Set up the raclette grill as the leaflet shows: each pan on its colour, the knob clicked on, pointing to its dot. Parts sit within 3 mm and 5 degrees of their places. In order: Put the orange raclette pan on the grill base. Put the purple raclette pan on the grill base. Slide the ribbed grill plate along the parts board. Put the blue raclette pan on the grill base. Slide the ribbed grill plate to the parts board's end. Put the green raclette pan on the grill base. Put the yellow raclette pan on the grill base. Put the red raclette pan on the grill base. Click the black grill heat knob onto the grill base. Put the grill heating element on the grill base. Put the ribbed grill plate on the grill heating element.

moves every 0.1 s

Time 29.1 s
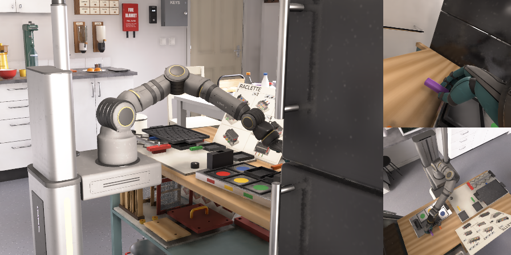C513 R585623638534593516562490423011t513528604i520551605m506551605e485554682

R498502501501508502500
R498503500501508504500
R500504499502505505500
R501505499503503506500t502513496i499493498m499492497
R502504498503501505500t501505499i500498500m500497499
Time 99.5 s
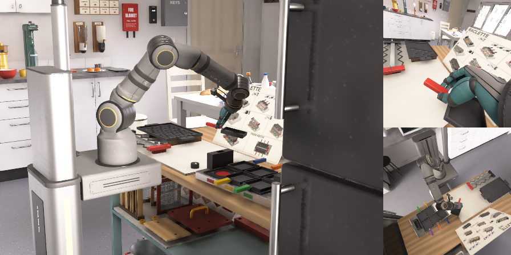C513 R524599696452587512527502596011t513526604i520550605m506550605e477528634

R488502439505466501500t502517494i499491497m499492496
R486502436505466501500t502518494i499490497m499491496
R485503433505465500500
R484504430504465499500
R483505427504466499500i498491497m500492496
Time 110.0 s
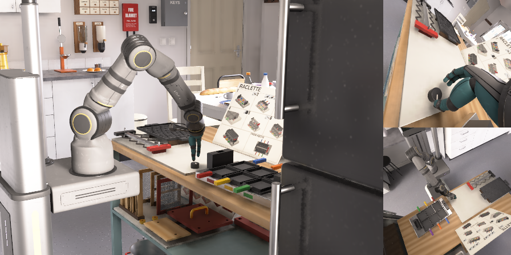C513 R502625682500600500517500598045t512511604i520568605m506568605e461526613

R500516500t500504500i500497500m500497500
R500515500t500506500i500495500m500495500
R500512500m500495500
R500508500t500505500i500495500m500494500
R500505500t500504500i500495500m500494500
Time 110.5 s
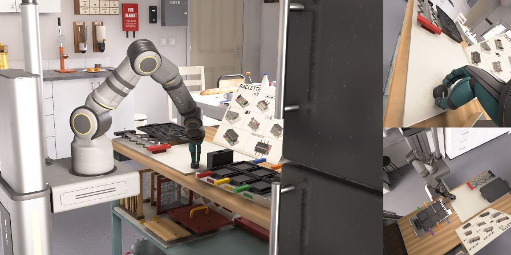C513 R502631682500600500517500598034t512516604i520563605m506563606e465530612

Rt500504500i500495500m500494500
Rt500504500i500495500m500494500
Rt500499500i500495500m500499500
Rt500501500i499500500m500498499
Rt501512498i499496499m499494498
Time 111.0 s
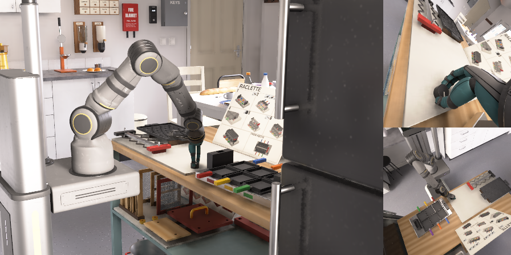C513 R502631682500600500517500598028t512517605i521557605m506558606e465530612

Rt502522494i498493498m499490496
R501497500i499492498
R501491500i499490497m500489496
R501482499
R501472498
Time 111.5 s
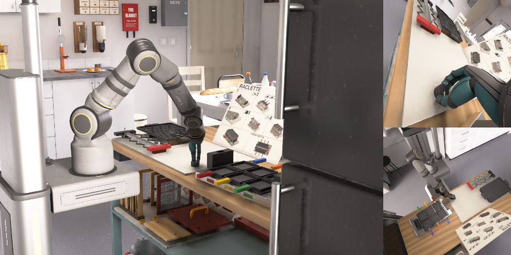C513 R502629682500600500517500598025t513520604i520557605m505557605e463528612

R502471497500501501500
R504477495500502501500
R504486495
R503494497500501500500
hold
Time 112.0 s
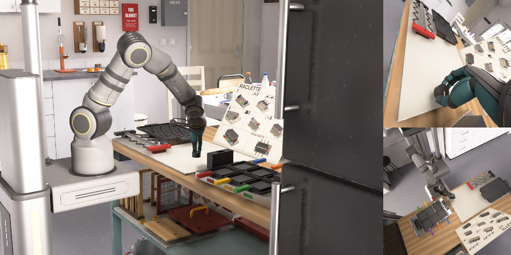C513 R503620681500600500519500598025t513520604i520557605m505557605e457524613

hold
hold
R501492499
R503484496500502500500
R510471487500506500500
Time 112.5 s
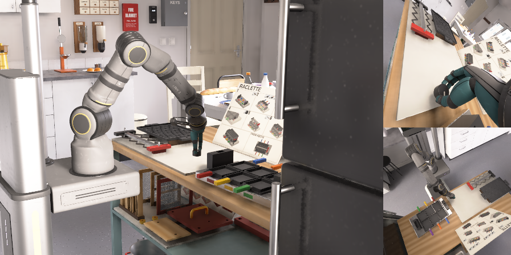C513 R504618680500600500520500598025t513520604i520557605m505557605e456523613

R519463476500510500500
R531465461500516500500
R540472449501521500500t501522493i498490497m499489496
R545483440501525500500t501525492i498489497m499487496
R547491436500526500500t500519495i499491498m500490497
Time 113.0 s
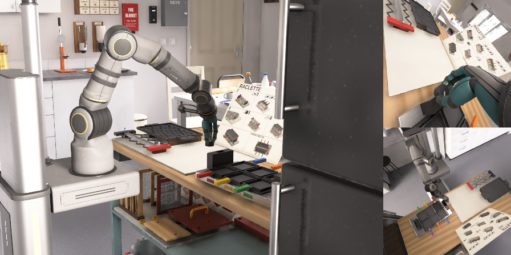C513 R517605664500600501542499591025t512520604i520557605m505557605e447519612

R547497434500526500500
R547499433500526500500
R547500432500526500500t502522493i498490497m499488495
R546500432500527500500t503525492i498489497m499487495
R545501431500526500500t503527490i498488496m499486494
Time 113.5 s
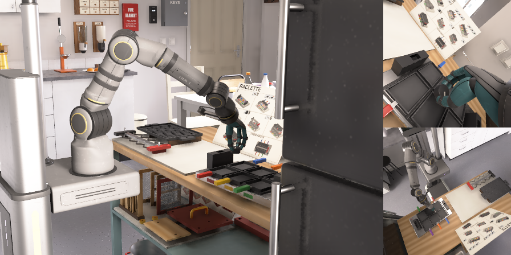C513 R538604636500600501573499568025t511520604i520557605m505557606e452522607

R545500430499526499500
R544500430499526499500
R543500430499526499500
R541501432500526499500
R538501436500525499500
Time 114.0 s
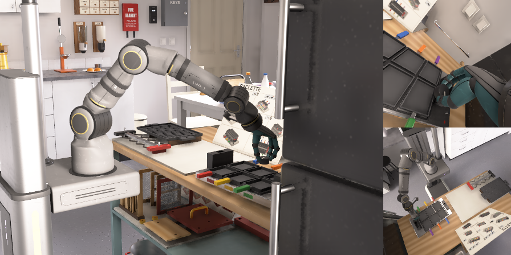C513 R557605607500600501594499535024t511520604i520557605m505557606e461529602

R532504447499520499500
R524509459499515500500
R516520474499510500500
R509531484
R505534493500503499500t503524492i498489497m500487495
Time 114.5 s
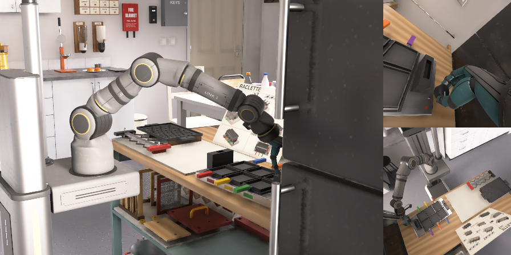C513 R567610590500600501599499514024t511520604i520557605m505557606e470538600

R502531498t503519495i498491498m500489496
R500522500
R500513501
R500506501m500490496
hold
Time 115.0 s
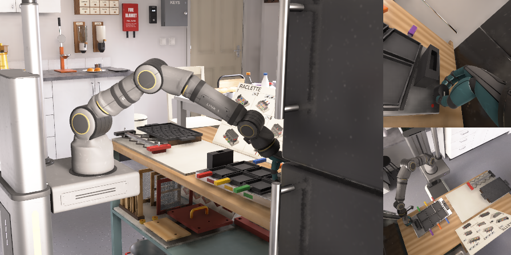C513 R568619590501600501599499513025t513520604i520557605m505557606e472541598

hold
hold
R500501501
R500503501500498499500
R500506501
R501507501501498499500
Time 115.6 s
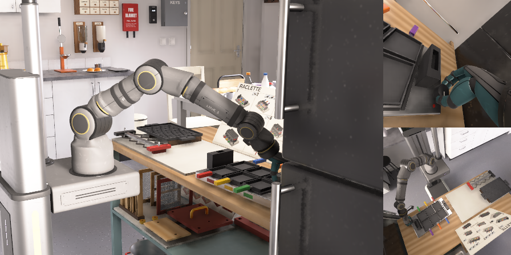C513 R568621590502600501599498515025t513519605i520557605m505557605e472542598

R501508501
R500509501
R500511500t500520494
R500512500
R500512500
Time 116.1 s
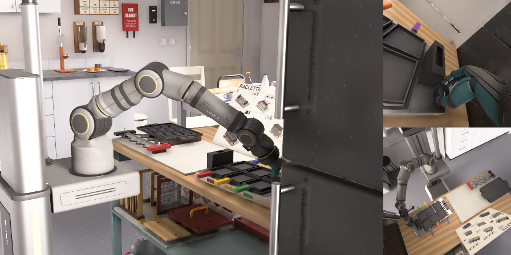C513 R568625590502600502599497515025t512520604i520557605m505557605e473544596

R500512500
R500512500t502521494
R500511501500499500500t503523493i499490497m500489497
Rt503525491i499488496m499488496
R500509501t503526491
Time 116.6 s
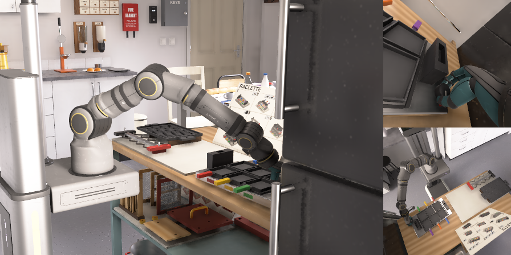C513 R568627590504600502599496516023t512520604i520556605m506556605e473545595

R500505501
R500501501
R501497501
R501494501
R501493501
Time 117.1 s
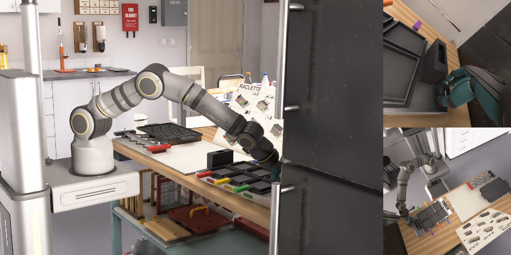C513 R568626590503600502599497516023t512521604i520556605m504556605e473545596

R500492501
R500492501
hold
hold
hold
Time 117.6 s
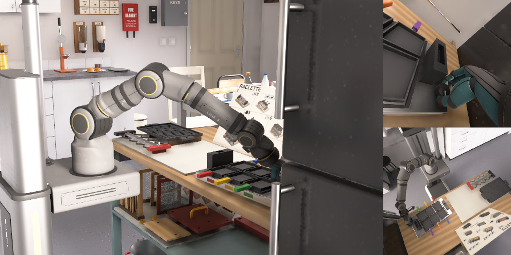C513 R568625590503600502599497516023t512521604i520557605m504556605e472544596

hold
R500497500
R500499500t502520494i498490497m500491496
R500500500t501507499i499497499m500497499
Rt500499500i500501500m500501500
Rt500499500i500501500m500501500
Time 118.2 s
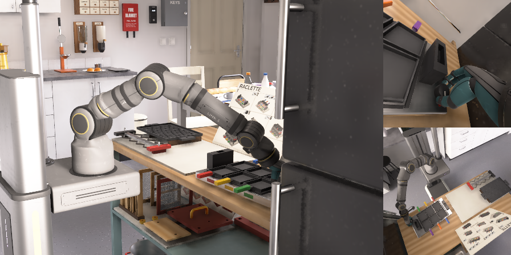C513 R568626590503600502599497516027t512518605i520558605m504557606e473545596

R499498501t500499500i500502500m500502500
Rt500499500i500502500m500502500
Rt500496500i500505500m500506500
Rt501494499i500507500m500509499
Rt501495500i500505500m501506499
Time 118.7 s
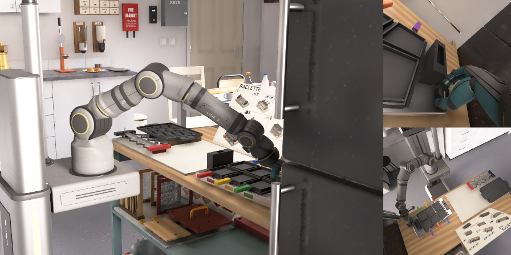C513 R568626590503600502599497516039t512514604i520564605m504565605e473544596

Rt501498500
R500500500
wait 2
R500493500
R500484501
R498468505
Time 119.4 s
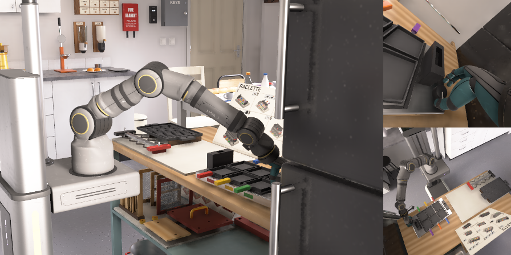C513 R568623590503600502599497516041t513513604i520566605m505566605e472544596

R495456512t500504500i500497500m500498500
R489452529500499500500t500506500i500495500m500495500
R482455545500497500500i500495500
R476466562500496500500t500501500i500499500m500498500
R472476570500495500500t500507499i499497500m500498500
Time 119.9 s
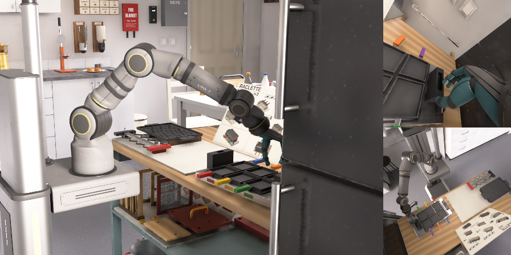C513 R561605606503600502598496519032t513518604i520561605m505562605e464531604

R470487575500495500500t500501500i500499500
R468494576500495500500t500506499i500496499m500497499
R467498576500495500500t500498500i500501500m500499500
R466500576500495500500i500501500
R466500575500495500500
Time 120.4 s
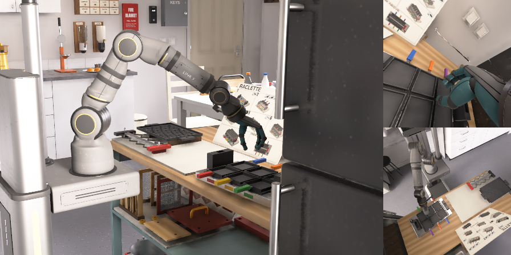C513 R546603638504600502596495526028t513520604i520560605m505560605e453521617

R465500574500495500500
R464499573500495500500
R462499572500495500500
R460500572501495500500
R459500571501495499500
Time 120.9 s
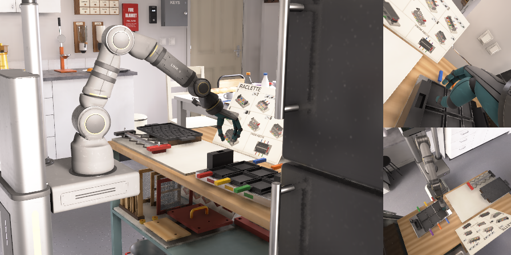C513 R530603669505600502594495533029t513519604i520560605m505560605e443517629

R457500570501495499500
R456499570500495500500
R454500569500495500500
R453500568500495500500
R451500566501495499500
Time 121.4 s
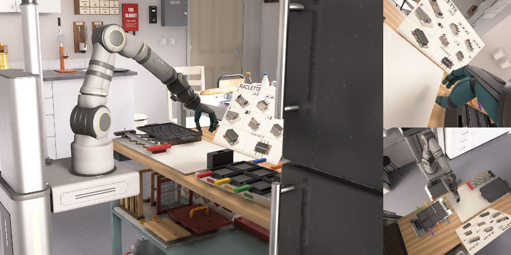C513 R510603697505600503592494540029t513519604i520560605m505560605e435517638

R450500565501495499500
R448500564500495500500
R447499563500495500500
R446500562500495500500
R445500561501495499500
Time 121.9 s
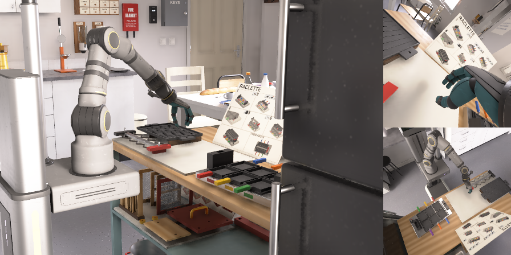C513 R487603724506600503588493546029t513519604i520560605m505560605e428520647

R443500560501495499500
R442502559501495499500
R441510559501495500500
R441520558500495500500e487526536
R443532555500495500500
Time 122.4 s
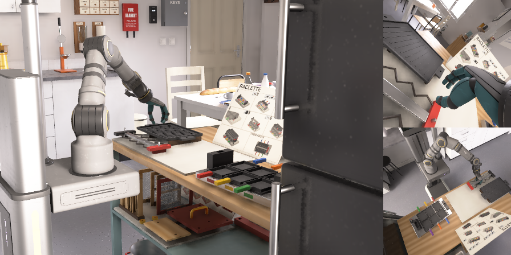C513 R461607749507600504585492552029t513519604i520560605m505560605e422527660

R447540550501496500500
R456539541501496500500
R466532531
R480521519
R489512511501499500500
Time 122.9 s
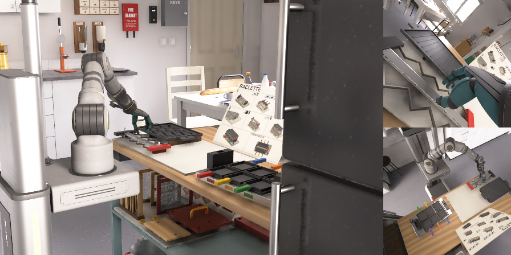C513 R444621763507600504583492556029t513519604i520560605m505560605e416541673

hold
R499502501
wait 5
R501499499
hold
hold
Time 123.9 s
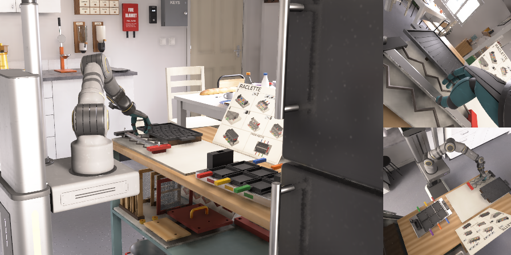C513 R444622764507600505582492556029t513519604i520560605m505560605e415543674

R501503498
R501507498
R500512498500499499500
R500514498t500502500i500498500m500498500
R500514499t500504500i500496500m500496500
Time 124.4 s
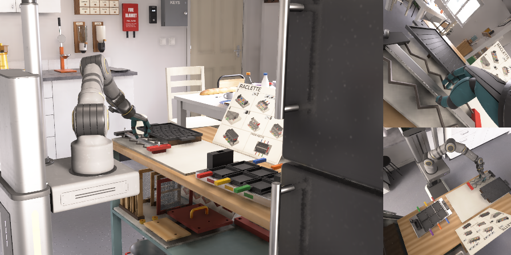C513 R444626763508600505582491557027t513520604i520559605m505559605e415544674

R501512499i500496500m500496500
R501508500t500504500i500496500m500496500
R501504500i500496500m500496500
R500502499t500503500i500496500m500498500
R500501499t500505499i500498499m500498499
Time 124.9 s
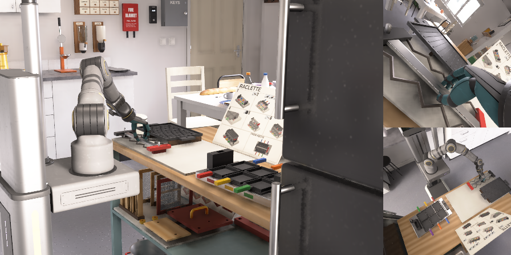C513 R444629763508600505582491557020t513523604i520555606m505555605e414546675

Rt502518494i499492497m500492496
Rt503529487i498486494m499486493
Rt504530486i497484494m499485493
Rt504530486i497483494m499484493
R501497499
R501492499
R501481499t504528487i498484494
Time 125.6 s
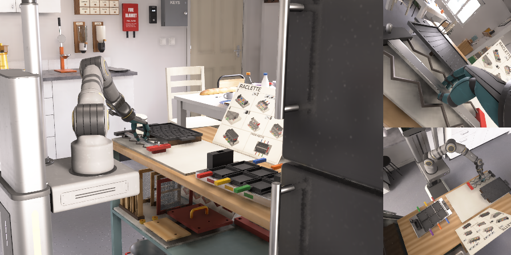C513 R443628763508600505582491557016t513526604i519554605m506554605e414545675

R502468499t503527488i499485495m499486494
R503461497t503525490i499487496m499487495
R506459494t502524490m499488495
R507466492t502522491i498488496m499489495
R506476492t502520493i498490497m499490496
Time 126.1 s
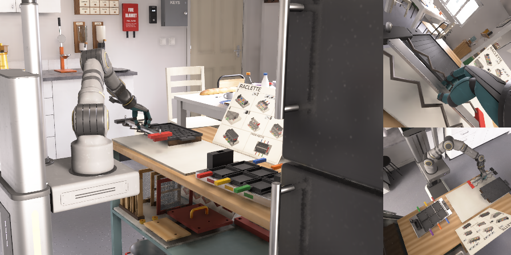C513 R445613761508600505582491557017t513525604i520554605m506554605e416538670

R504486495t502518493
R502493497t502518494i499491497m499491496
Rt502517494
Rt502518494
hold
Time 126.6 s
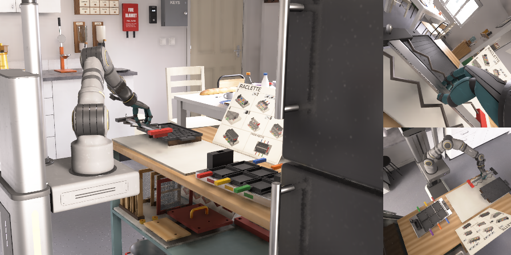C513 R446611761508600505582491557017t513525604i520554605m505554605e416536669

Rt502521492i498490497m500490496
R502497499t502522492
R508492494t502524491i498488496m500488495
R517485488500500501500i499487496
R531477477
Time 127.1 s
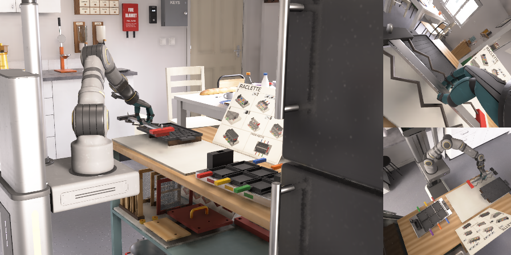C513 R449609759507600505582491557017t513525604i520554605m506554605e417534668

R543473468499499502500
R553477460t502522492i498489497m499489496
R557485457499499502500
R558492455499499502500t502520493i498490497m499490496
R558496454499499502500t502518494i498491497
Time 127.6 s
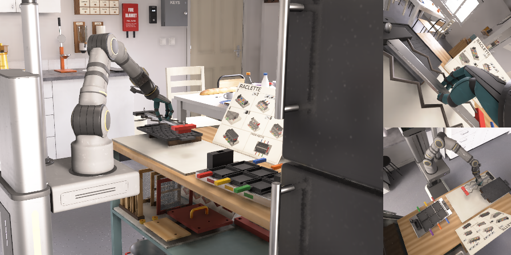C513 R472602743505600504581494558017t512525604i520554606m505554605e426525656

R557498453499499502500t502517495m500491497
R556499452499499502500t502516495i499492497m500492497
R554499451498499502500t502516495
R552498450t502515495i499493498m499493497
R551498449499499501500i499493498
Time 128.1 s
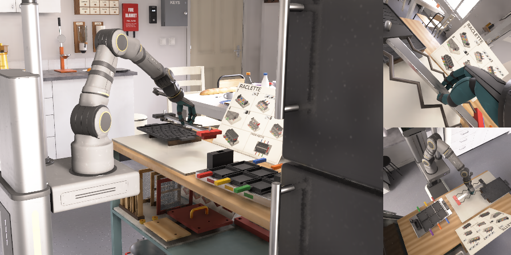C513 R495602723502600502580497560017t513524604i520554605m505554605e435521647

R549499448499499502500t502517495m499492497
R547498447t502518494i499491497m500491496
R545499445499499502500t501519493
R543498444499498501500
R541498443499498501500m499491496
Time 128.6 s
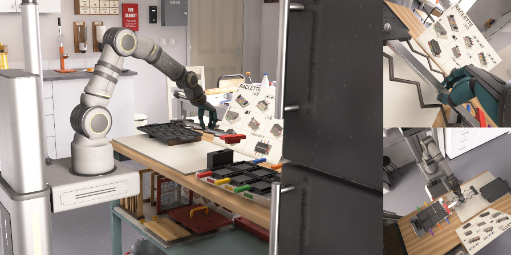C513 R515602701499600501579500561017t513524604i520554605m506554605e443519637

R539498442499498502500
R538499440499499502500
R536499439499499502500t502520493i498490497
R534499438498499501500
R532499437498499501500
